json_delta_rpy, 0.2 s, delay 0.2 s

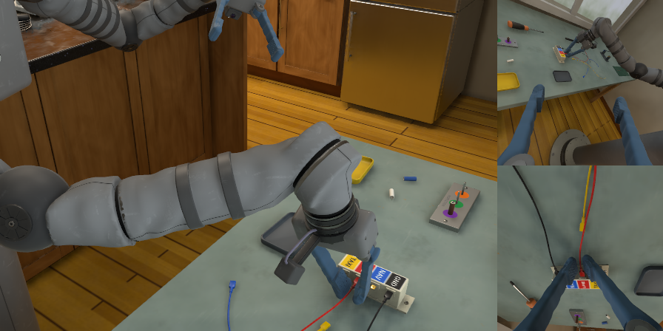R 719 6 34, 21 25 -94, -95 27 -14, 10. L 438 371 258, 38 -81 -45, -72 -56 40, 124. Camera 748 -556 571, -27 81 -52, 95 31 0

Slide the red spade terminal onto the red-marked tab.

{"right": {"position": {"x": -6.7, "y": -6.5, "z": 23.4}, "rotation": {"roll": -0.9, "pitch": -1.4, "yaw": -0.4}, "grip": 0.40}}
